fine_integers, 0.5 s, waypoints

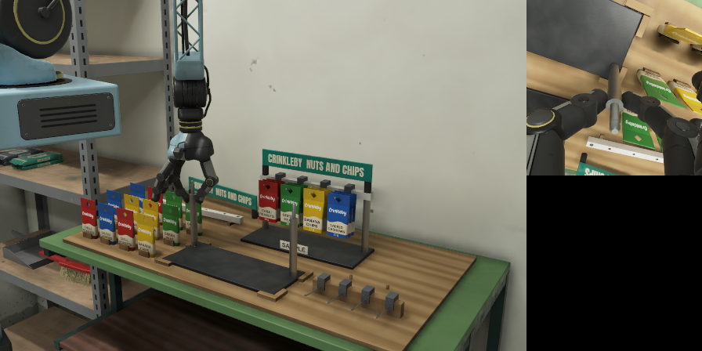R 553 305 169, 0 1 -100, -56 83 1, 12, tips 0 -19 175, 30 95 176, 0 17 178, -30 106 171. Camera -186 -925 614, 60 75 -26, 78 -62 0
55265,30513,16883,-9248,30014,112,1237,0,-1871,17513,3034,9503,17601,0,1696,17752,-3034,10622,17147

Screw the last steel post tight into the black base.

55295,30424,16892,7959,30414,64,14,0,-134,16812,3034,9491,17604,0,-1089,16434,-3034,10828,17008
